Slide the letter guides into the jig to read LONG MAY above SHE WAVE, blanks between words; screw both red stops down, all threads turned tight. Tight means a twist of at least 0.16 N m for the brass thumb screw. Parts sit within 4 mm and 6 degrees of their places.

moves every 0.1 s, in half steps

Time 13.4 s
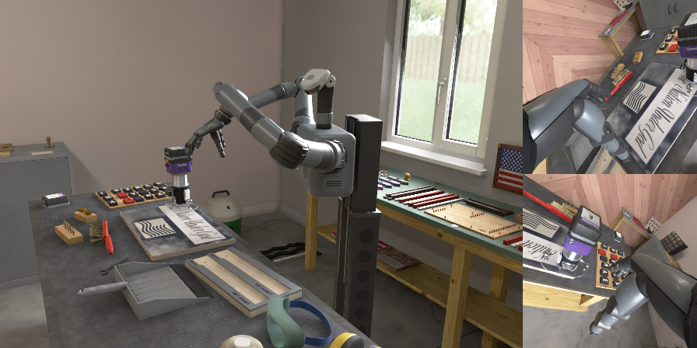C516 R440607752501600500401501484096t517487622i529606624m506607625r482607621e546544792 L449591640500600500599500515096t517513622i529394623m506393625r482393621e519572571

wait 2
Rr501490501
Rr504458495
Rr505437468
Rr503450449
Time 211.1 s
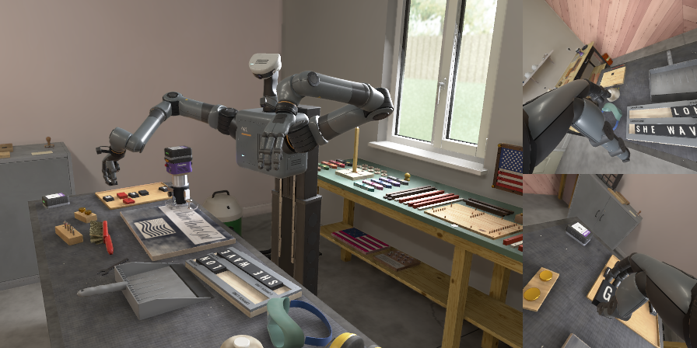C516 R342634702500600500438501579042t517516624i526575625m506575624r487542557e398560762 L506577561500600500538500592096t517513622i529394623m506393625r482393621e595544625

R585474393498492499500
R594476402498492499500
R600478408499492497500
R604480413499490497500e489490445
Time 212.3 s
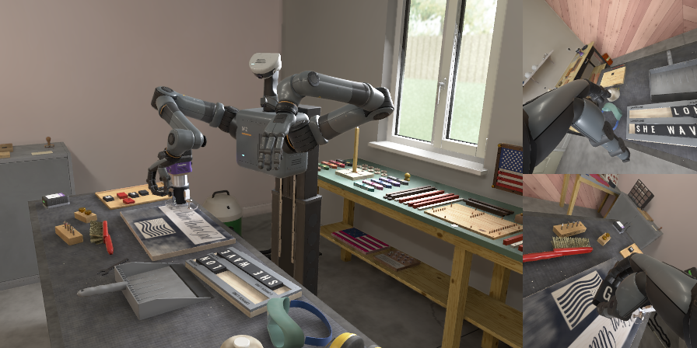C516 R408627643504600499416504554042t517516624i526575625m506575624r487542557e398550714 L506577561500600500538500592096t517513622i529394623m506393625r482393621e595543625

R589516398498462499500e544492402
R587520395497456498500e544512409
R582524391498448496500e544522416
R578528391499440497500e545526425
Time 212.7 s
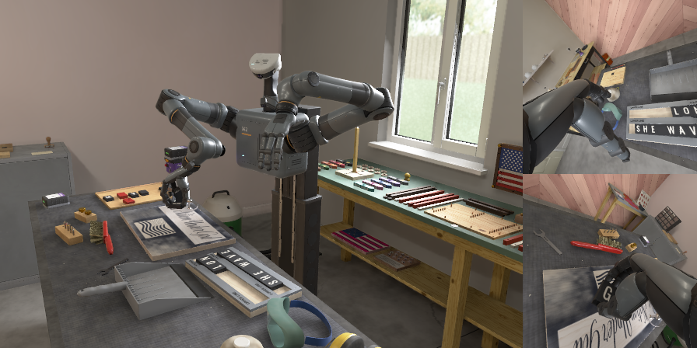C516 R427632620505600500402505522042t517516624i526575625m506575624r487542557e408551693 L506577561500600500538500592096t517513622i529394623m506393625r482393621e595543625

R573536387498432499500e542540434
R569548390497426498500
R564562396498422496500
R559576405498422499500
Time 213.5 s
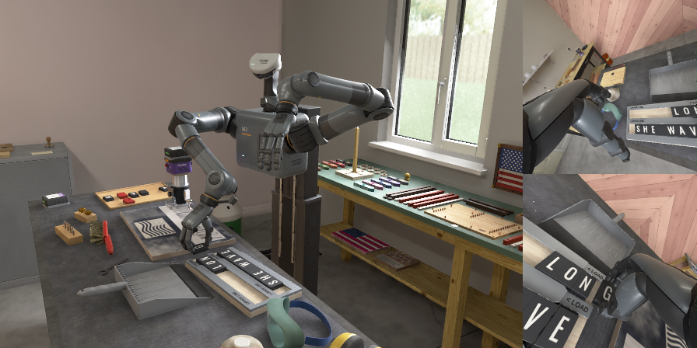C516 R449657588505600505421507440042t517516624i526575625m506575624r487542557e423570674 L506577561500600500538500592096t517513622i529394623m506393625r482393621e595544625

R498516499498496499500
Rt501514498m500493499r500501499
hold
hold
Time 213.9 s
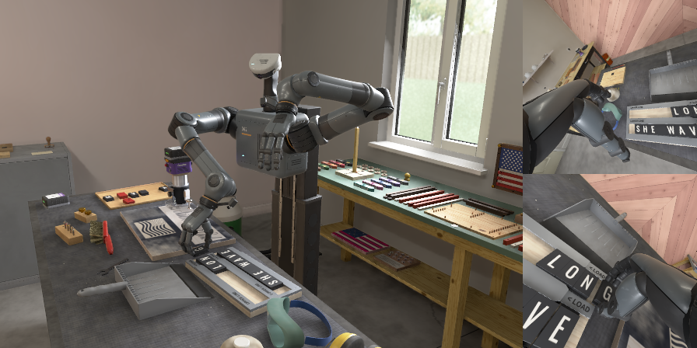C516 R449658588506600505421507439042t517516624i526575625m506575625r486543556e423571674 L506577561500600500538500592096t517513622i529394623m506393625r482393621e595544625

hold
R499508497497498501500
R503514495497496501500
R503512495
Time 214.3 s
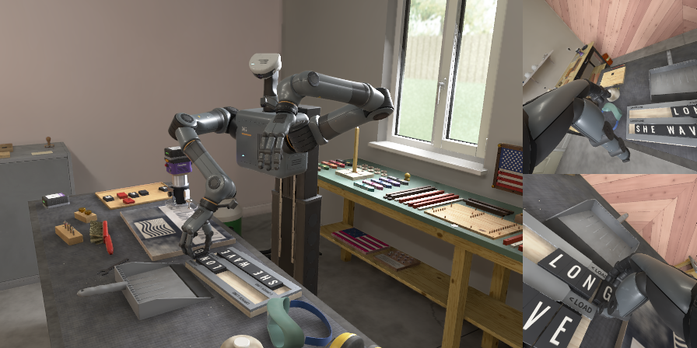C516 R449660587505600504422506438042t517516624i526575625m506575625r486543556e423573673 L506577561500600500538500592096t517513622i529394623m506393625r482393621e595544625

R502506494
R500504493
R498502492499500502500
R502502494496500507500
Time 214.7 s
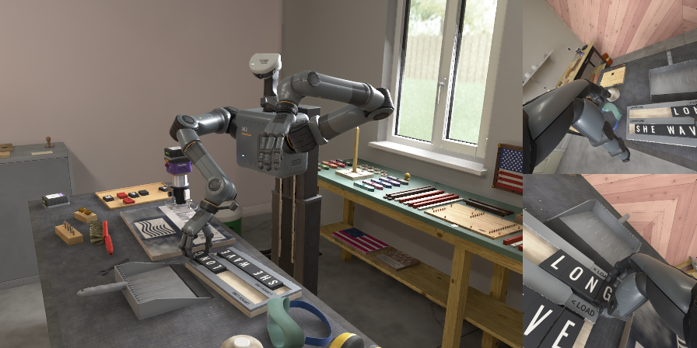C516 R449661586505600503422506438042t517516624i526575625m506575625r486543556e424574673 L506577561500600500538500592096t517513622i529394623m506393625r482393621e595544625

R506502494491500513500
R509500489
R513500484
R514500483499500502500
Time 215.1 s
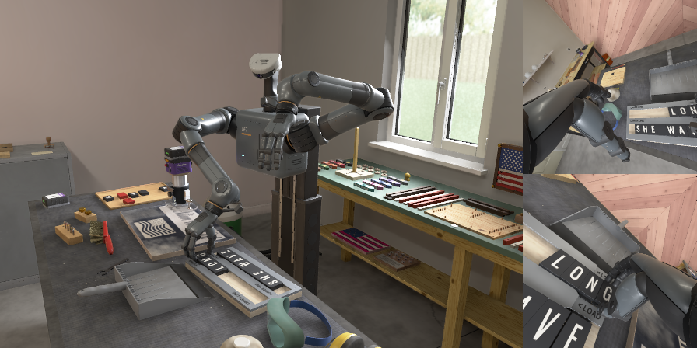C516 R451661584499600500422499437042t517516624i526575625m506575625r486543556e427575671 L506577561500600500538500592096t517513622i529394623m506393625r482393621e595544625

R514500483
R515500481
R514500483
R508500488
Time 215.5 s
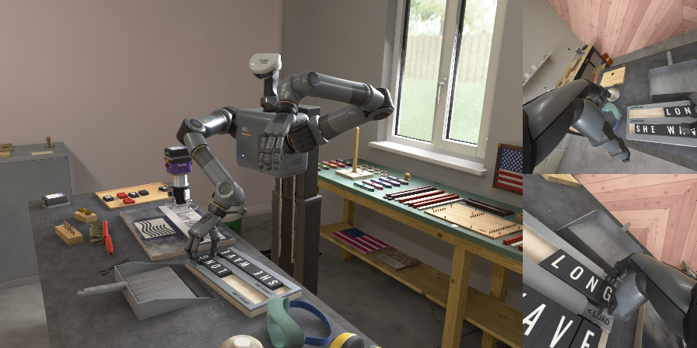C516 R454661579498600499422498437042t517516624i526575625m506575625r486543556e432577669 L506577561500600500538500592096t517513622i529394623m506393625r482393621e595544625

R503500495
R501500498
R500500500
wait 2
Rt500507499i500497499m500497499
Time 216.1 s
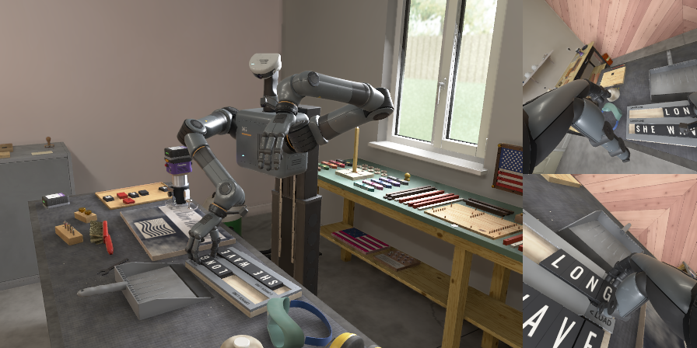C516 R455661579499600499422498437042t517516624i526575625m506575625r486543556e432577668 L506577561500600500538500592096t517513622i529394623m506393625r482393621e595544625

Rt500499500i500499500m500499500
Ri500501500m500501500
Rt500499500i500502500m500502500
Rt500499500i500503500m500503500
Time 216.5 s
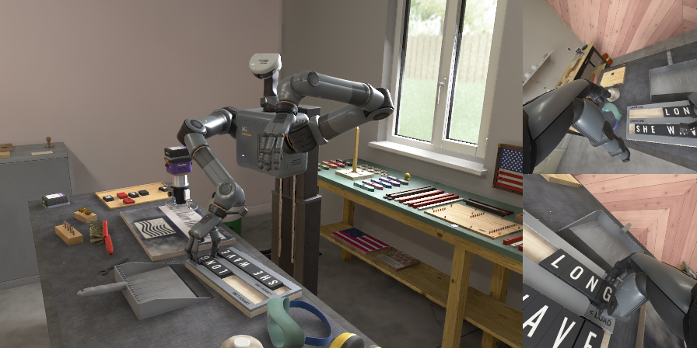C516 R455661579499600499422498437046t517514624i526576625m506576625r486543556e432577668 L506577561500600500538500592096t517513622i529394623m506393625r482393621e595544625

Rt500498500i500503500m500503500
Rt500496500i500505500m500505500r500498504
Rt500498500r500499505
Rr500499505
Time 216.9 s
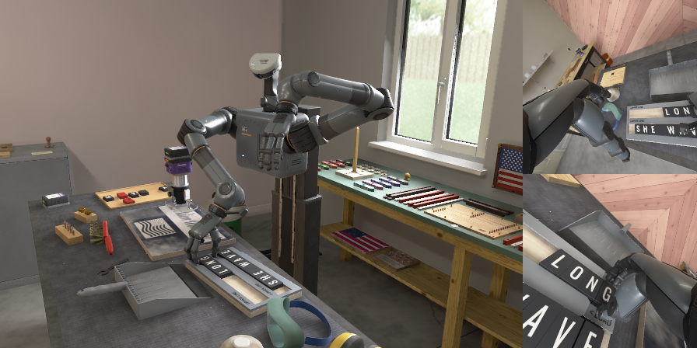C516 R455661579498600499422498437053t517511624i527581625m506581625r487542558e432577668 L506577561500600500538500592096t517513622i529394623m506393625r482393621e595544625

Rr500499505
R500496500r500499505
R500486500r500499504
R499462502e491470503
